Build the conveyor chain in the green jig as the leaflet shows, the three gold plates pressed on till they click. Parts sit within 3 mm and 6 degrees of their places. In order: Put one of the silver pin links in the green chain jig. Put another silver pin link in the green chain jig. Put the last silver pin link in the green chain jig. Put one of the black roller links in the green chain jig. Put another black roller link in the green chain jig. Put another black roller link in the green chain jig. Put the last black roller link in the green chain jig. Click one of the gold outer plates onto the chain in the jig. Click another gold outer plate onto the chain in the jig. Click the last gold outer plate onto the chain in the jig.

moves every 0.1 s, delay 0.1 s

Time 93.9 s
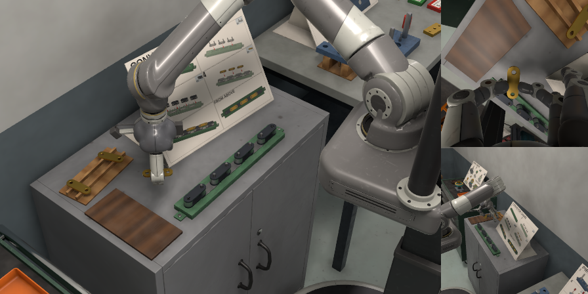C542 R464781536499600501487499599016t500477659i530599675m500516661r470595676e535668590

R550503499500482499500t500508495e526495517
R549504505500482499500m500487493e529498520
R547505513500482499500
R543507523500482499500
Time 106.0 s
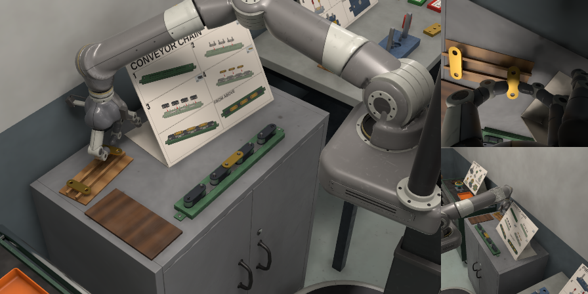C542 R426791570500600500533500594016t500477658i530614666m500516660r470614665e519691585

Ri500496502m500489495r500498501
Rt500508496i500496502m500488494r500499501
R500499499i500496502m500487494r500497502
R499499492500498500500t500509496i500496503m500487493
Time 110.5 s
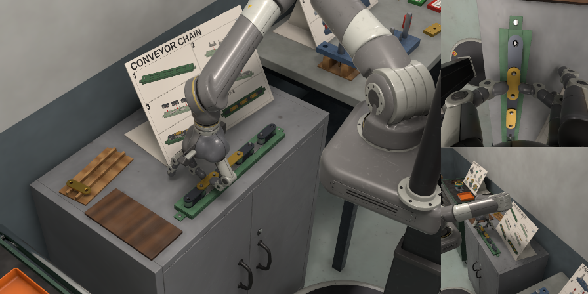C542 R491794542500600500422499562017t500477656i530595676m500517658r470594676e550684609

R500508501
R501503500
R501500500
R501499500
R500498500
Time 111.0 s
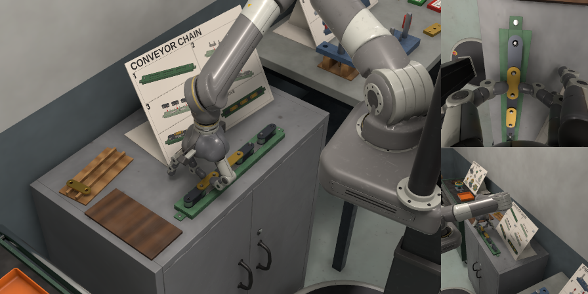C542 R491794542500600500422500562016t500477658i530595676m500516660r470594676e551683609

R500497500
R500497500t500512493m500482489
Rt500510494m500484491
Rt500509495m500486492
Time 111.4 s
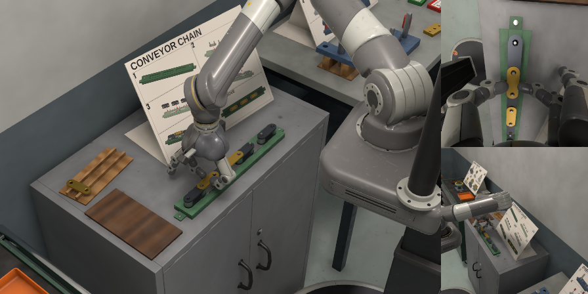C542 R491793542500600500422500562016t500477659i530595676m500516661r470594676e551682609

Rt500508495m500488493
Rt500507496m500489494
R500500500m500490494
R500502500t500506496
Rm500491494
hold
Rt500508496m500489494
Rt500509495m500487493
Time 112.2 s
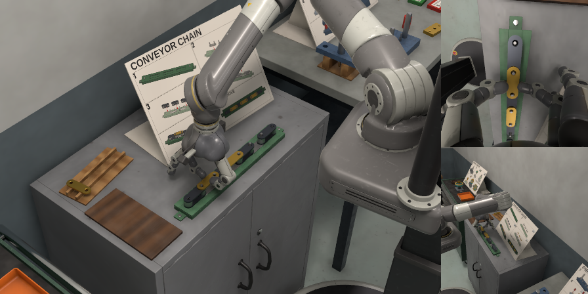C542 R491794543500600500422500562017t500476659i530595676m500516660r470594676e551682609

Rt500507496m500489494
Rt500502499m500496498
Rt500499500m500501500
Rt500498500m500502500
Rt500496500m500504500
Rt500495500m500505500
Rt500493500i500515492m500511500r500514493
Rt500496500i500517491m500509500r500520489
Rt500498499i500521487r500522486
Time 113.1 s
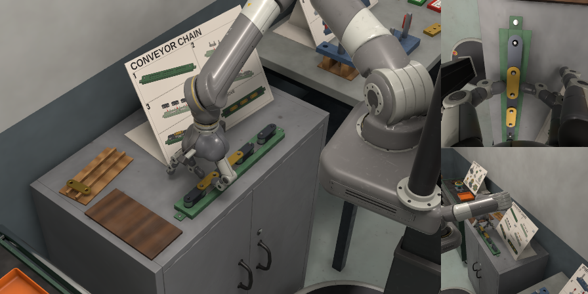C542 R491794543500600501422500562029t500471659i530601673m500523661r470600674e551682609

Ri500516489r500516489
Ri500513490r500512491
Ri500508493r500508494
R500498500i500504496
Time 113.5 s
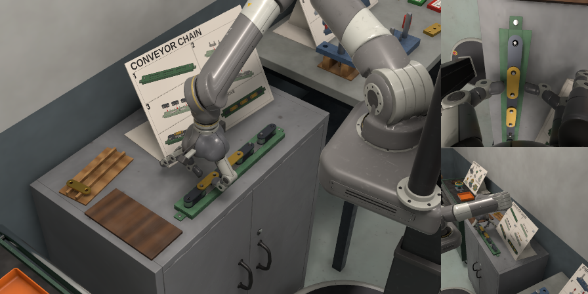C542 R491794542500600501422500562035t500470657i530622660m500528661r470622660e551682609

R500489500500501500500r500502498e503495499
R499479499500503500500i500505496e505487497
R491473496500509500500i500505496e499480491
R481473492500515500500e490478484
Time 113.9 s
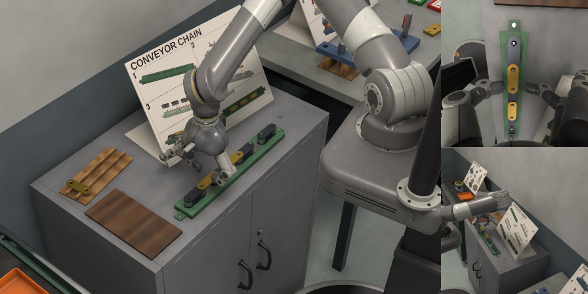C542 R490785542500600501426499568035t500470658i530623658m500528661r470624657e552676607

R472480489500517499500e481484481
R466487489500517499500e476491481
R463492491500517500500e475495481
R462496493500517501500e475498481
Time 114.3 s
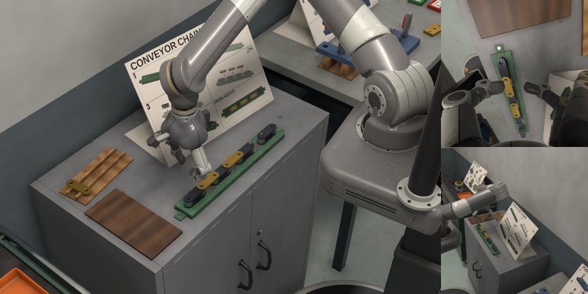C542 R477779538501600501444500583035t500470658i530623658m500528661r470625657e545672600

R461498495500517501500e476501482
R461499497500517501500e477504482
R461500498500517501500
R461501500500517501500
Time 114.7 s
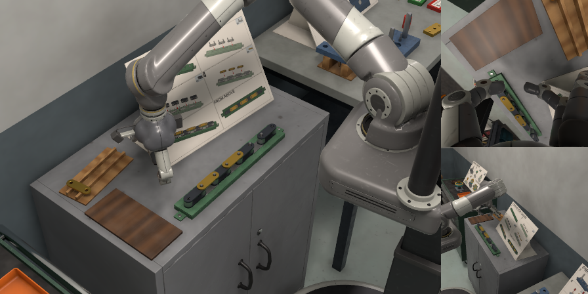C542 R460778536501600500469500595035t500470658i530623658m500528661r470625657e534672592

R462502501500517501500
R462503502500517501500
R461503503500517501500
R462504504500517501500
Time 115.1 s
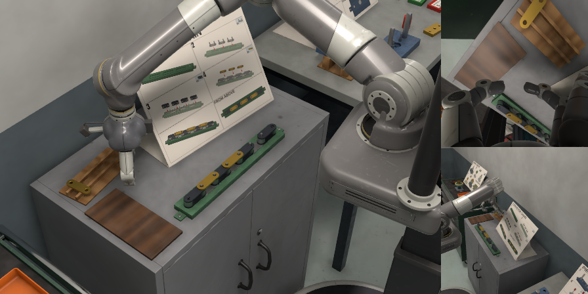C542 R440779536501600500499500600035t500470658i530623658m500528661r470625657e521677581

R462506505501517501500
R462506505501517501500
R463508506500517501500
R464511507500517501500
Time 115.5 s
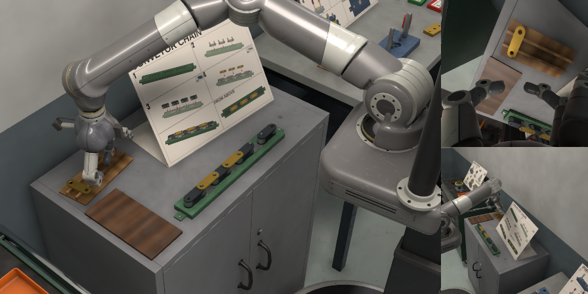C542 R425782538501600500523500597035t500470658i530623658m500528661r470625657e514683573

R466516508501517501500
R469519506501516502500
R479519504501513502500
R490516503501509501500
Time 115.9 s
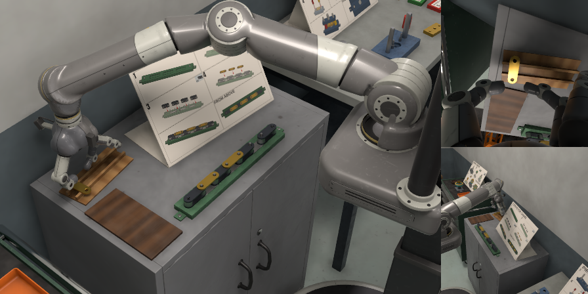C542 R411789541501600500546500589035t500470658i530623658m500528661r470625657e505695562

R497509502
R500503500500501501500
hold
hold
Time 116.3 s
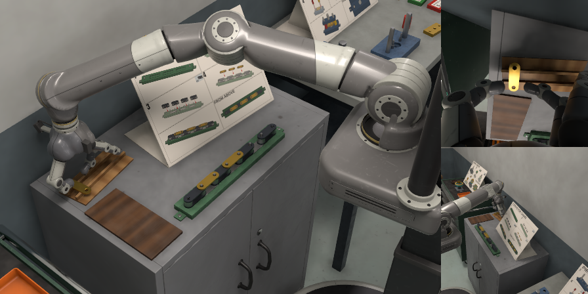C542 R409793541501600500552500586035t500470658i530623658m500528661r470625657e503699559

R500507501
R500514501
R501515500
R500511500
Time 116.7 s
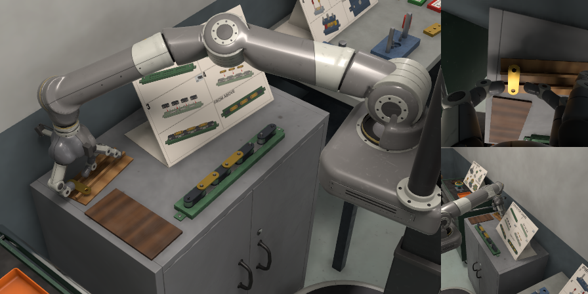C542 R409796542500600500552500586035t500470658i530623658m500528661r470625657e503701559

R500508500
R500506500
R500503500
hold
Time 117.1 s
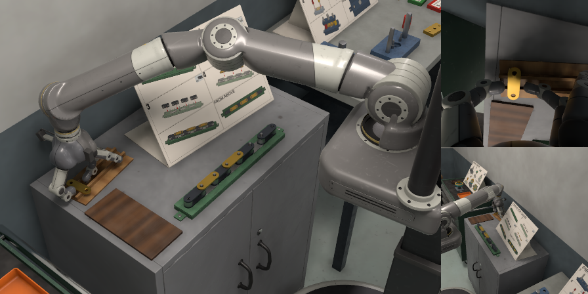C542 R409800542500600500552500586035t500470658i530623658m500528661r470625657e503703559

hold
Rt500508500m500491499
Rt500512500m500487499
hold
Rt500508500m500495500
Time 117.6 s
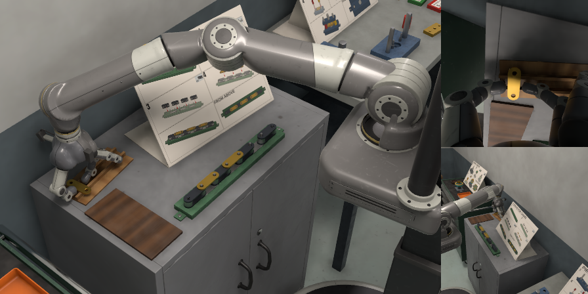C542 R409800542500600500552500586024t500475658i530623658m500522660r470625657e503703559

Rt500497499i500501499m500497498r500499501
Rt500498498i500499501m500495497r500496504
Rt500500497i500498502m500492496r500494505
Ri500498502m500494498
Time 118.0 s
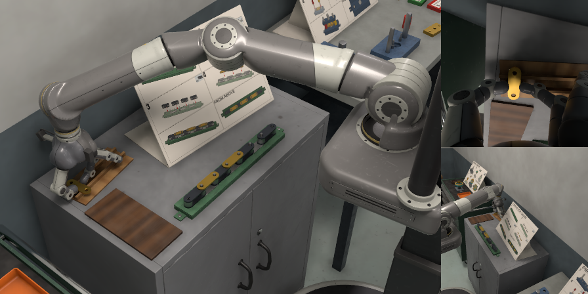C542 R409800542500600500552500586018t500477658i530623659m500518660r470624658e503703559

Rt500503499i500498502r500497502
Rm500496499r500497502
Rr500497502
R500499500
R500496500
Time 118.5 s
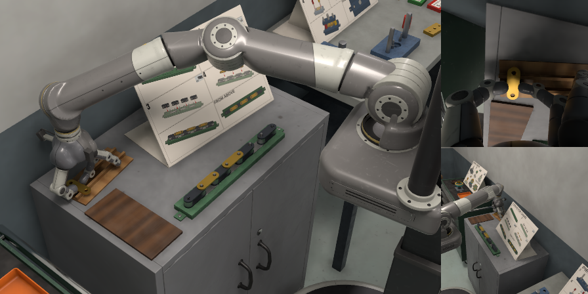C542 R409800542500600500552500586017t500477657i530620661m500517660r470617663e503703559

R500491500
R500487500t500504499i500499501m500494498r500499501
R501484500r500498502
R501482500t500505498i500498502m500493497r500497503e503493505
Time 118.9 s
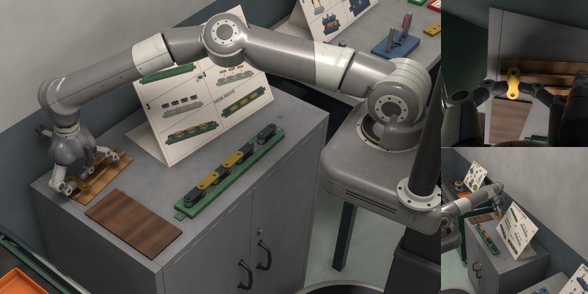C542 R409795542500600500552500586017t500477658i530620662m500516660r470616664e503701559

R500484500t500506497i500498502m500491496r500496503e503497505
Rt500507497i500498502
R500499500i500498502m500490495r500498501
Rt500508497m500489495r500497501
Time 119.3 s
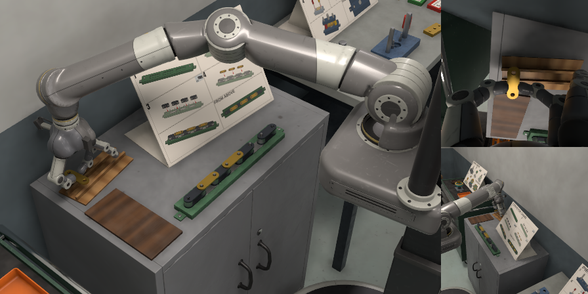C542 R410790542500600500552500586016t500477658i530617664m500516661r470612667e504699561

Rt500508496i500498501m500488494r500496502
R503494501500502500500i500498501m500487493r500495503
R509485501500506500500t500509495i500499501m500486492r500496503
R520480502500511500500i500501499m500485492r500495503
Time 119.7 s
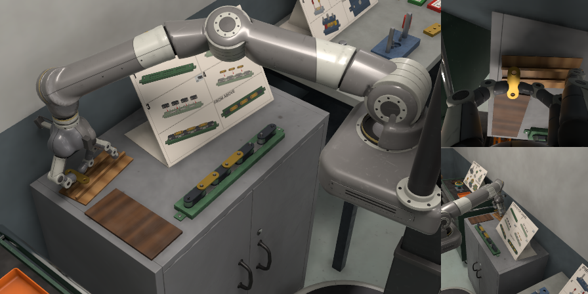C542 R410789542500600500554500584016t500477658i530610669m500517661r470607669e504698561

R533480504500515500500t500510495i500502499m500484492r500495503
R542484506500517500500i500500499m500483491r500494503
R547488507500518499500t500511494i500500499r500494503
R548491507499518499500t500510495i500498501r500494503
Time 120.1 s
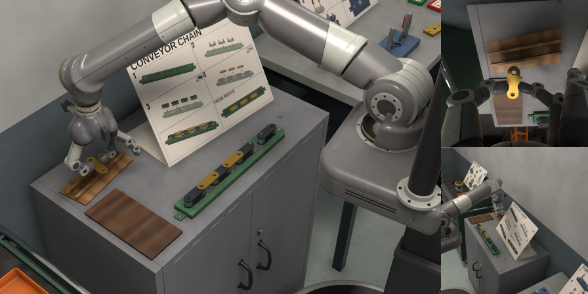C542 R426781544499600501572500569016t500477659i530609669m500516661r470601673e513682571

R548493508499518499500i500492505m500484492r500495502
R549495510500518499500m500485492
R548496511500518499500t500509495i500493504r500498501
R548497511499518498500i500496502m500486492r500499501
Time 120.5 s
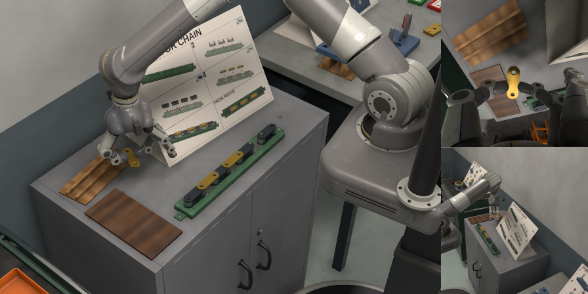C542 R447778547499600501589501546016t500477659i530603673m500516661r470596675e527664579

R548498512499518498500m500487493
R547499514500518499500t500508496i500497501
R547499515500518499500
R547499515499518499500i500497501m500488493
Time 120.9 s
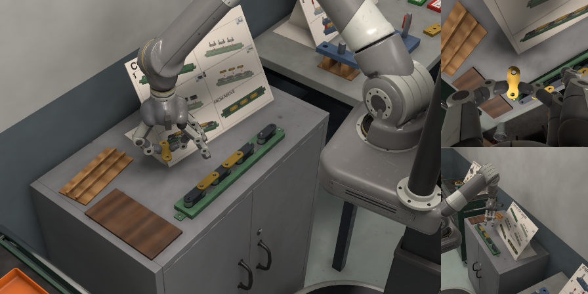C542 R468778553499600501598501519016t500477659i530599675m500516661r470595676e541651581

R546500517499518499500i500496501e531479500
R545501518500518499500e530481499
R545502519500518499500i500498501e529482496
R545503520500518499500
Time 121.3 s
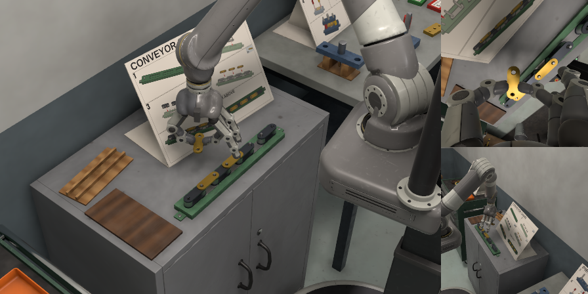C542 R489778561499600500600501491016t500477659i530594676m500516661r470595676e555640580

R544503521500517499500
R543505522500517499500
R542507523499518499500
R540510524499518499500
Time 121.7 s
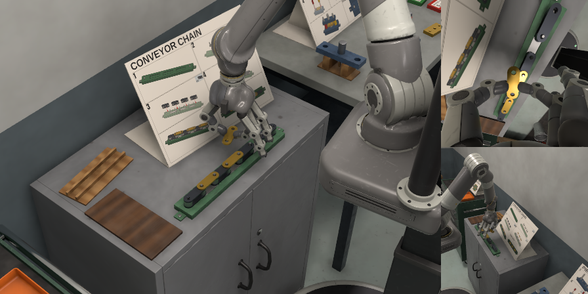C542 R508780571500600500593500464016t500477659i530595676m500516661r470595676e568633577

R538516525500518499500
R530520520500516500500
R517520512501512500500
R507515506501507499500
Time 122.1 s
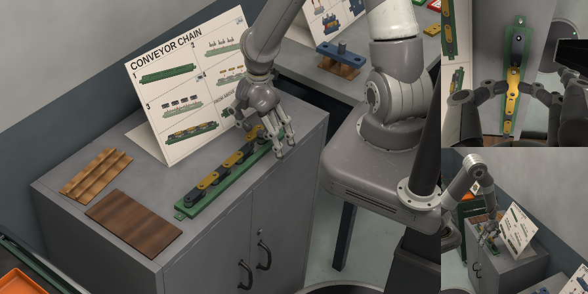C542 R523787580499600499581500441016t500477659i530595676m500516661r470595676e573632578

R502507502
hold
R500499500500500500500
hold
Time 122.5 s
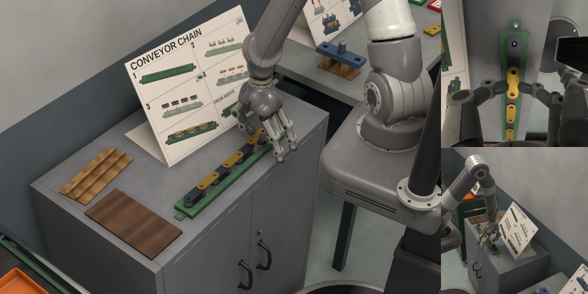C542 R524790581500600500578500438016t500477659i530595676m500516661r470595676e571634579

hold
hold
R500501499
R499503499
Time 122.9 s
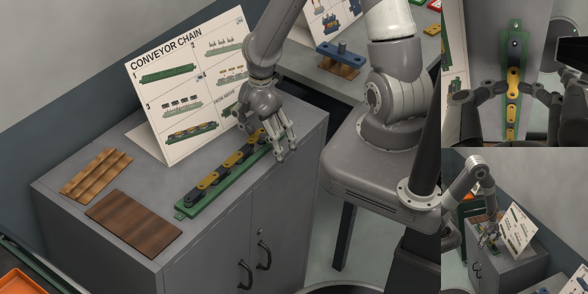C542 R524790581500600500578500438016t500477659i530595676m500516661r470595676e571634579

R499506499
R500508500
R500505500501500500500
hold
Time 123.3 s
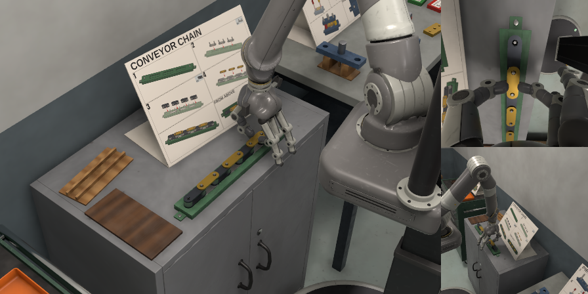C542 R524793581500600500578500438016t500477659i530595676m500516661r470595676e568635580

Rt500509495m500487493
hold
R500501500
R500504500
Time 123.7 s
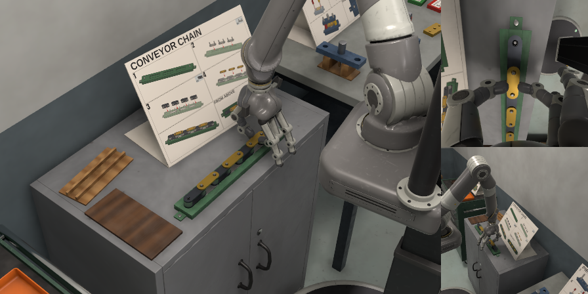C542 R524793581500600500578500438016t500477659i530595676m500516661r470595676e567635580

R500508500
R500511500m500486493
R500513500t500512495m500481491
R501512500t500513495m500480491
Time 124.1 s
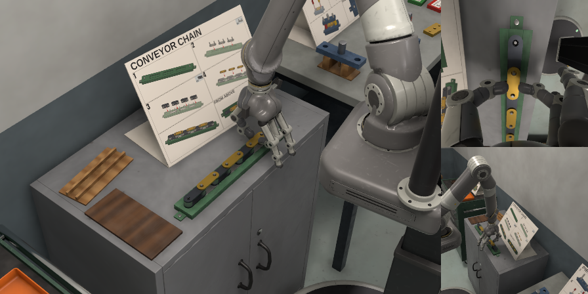C542 R524794581500600501578501438017t500477657i530595676m500517658r470595676e566636580

R501512500t500513495m500479491
hold
R501510500
R501506500
R501502500
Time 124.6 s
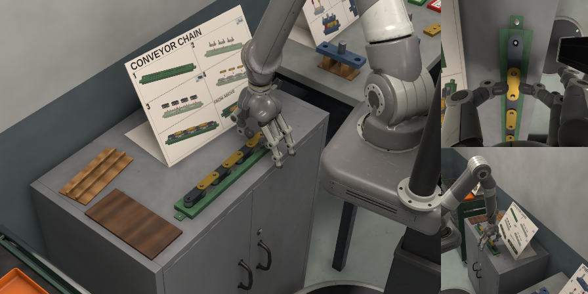C542 R524795581500600501578501438017t500477656i530595676m500517658r470595676e566636580

R501499500
R501497500t500510497i500502499m500484494r500502499
R500496500t500508497i500505498m500488495r500505498
R500496500t500505498i500509496m500491496r500508496
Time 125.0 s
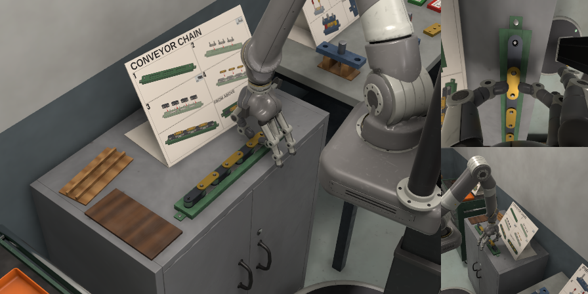C542 R524794581500600500578500438016t500477658i530595676m500516660r470595676e567636580

Ri500512494m500493496r500511494
Rt500504497i500512493r500512493
R500498501i500509494r500510494
Ri500506496r500507496
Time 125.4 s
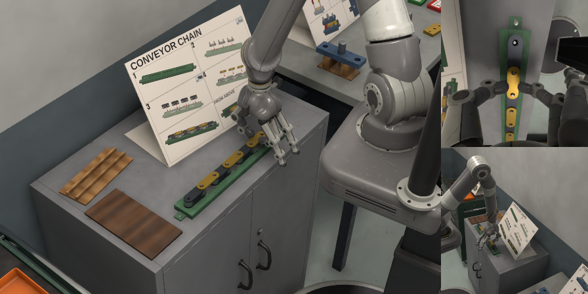C542 R524793581500600500578500438016t500477659i530606671m500516661r470606671e567635580

Ri500504497r500504497
R500500500
R500502500
hold
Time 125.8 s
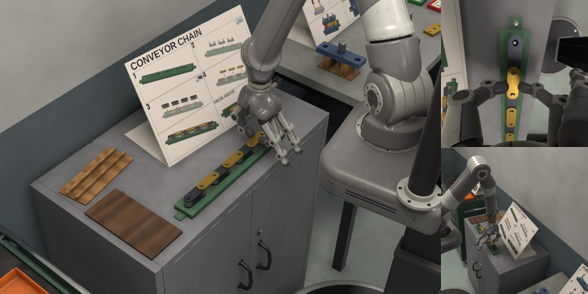C542 R524793581500600500578500438016t500477659i530613666m500516661r470613666e567636580

hold
R500500500t500504498m500494497
Rt500502499m500497499
Rt500499500m500501500
Rt500498500m500502500
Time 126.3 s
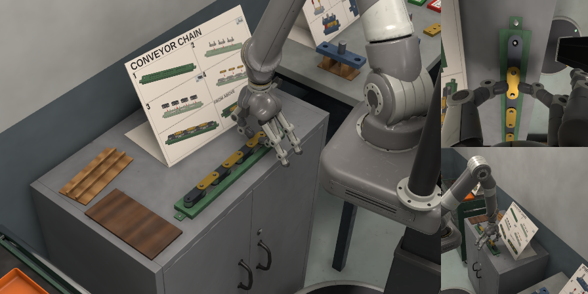C542 R524794581500600500578500438016t500477659i530613666m500516660r470613666e567636580

Rt500496500m500504500
Rt500495500m500506500
Rt500489500i500506496m500514500r500506496
Ri500509494m500513500r500508494
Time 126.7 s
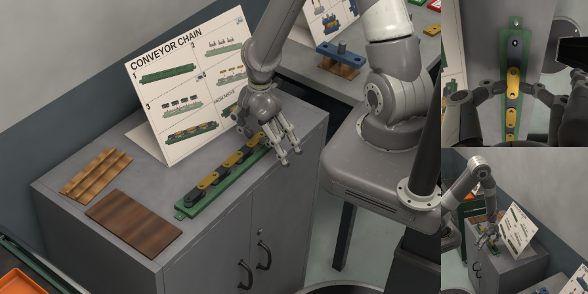C542 R524794581500600500578500438022t500474659i530613666m500519660r470613666e567635580

Ri500509493r500509493
Rt500497500i500505495r500506495
Ri500504497
R500492500i500505496r500502498
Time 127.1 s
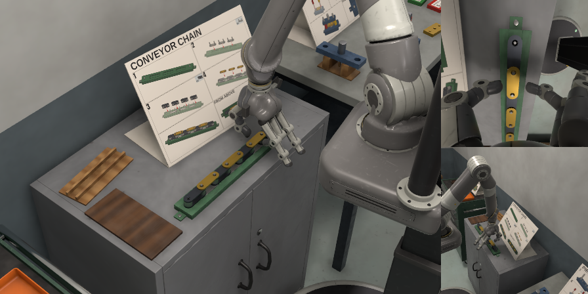C542 R524794581500600501578500438043t500465658i530621661m500532660r470622659e567635580

R500480500501500499500
R500470499506500495500i500502498r500501499
R500465497511500491500
R501463494514500489500
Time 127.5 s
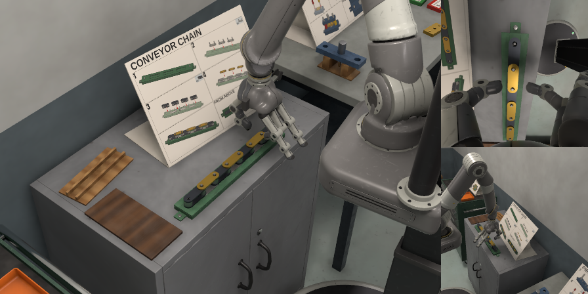C542 R524786581503600505578500438044t500465658i530624658m500532660r470624657e570630574

R504463493514500488500
R512464489511500490500i500503497
R520466483507500493500
R523478481504500496500
